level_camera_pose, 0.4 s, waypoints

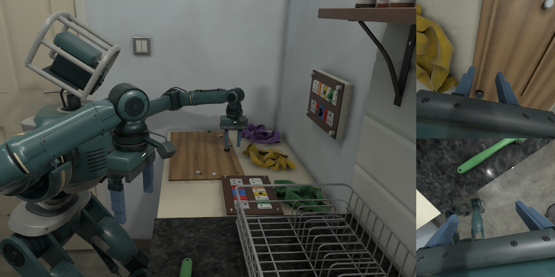R -142 368 595, 0 100 0, -28 0 -96, 110. L 113 530 1322, -1 100 0, -100 -1 -7, 40. Base. Camera 617, 1 36 93, 100 -2 0
R465592399500600500472500404110 L528633581499600500400499493040 B500500500

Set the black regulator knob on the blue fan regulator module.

L525636606499600500400499492040
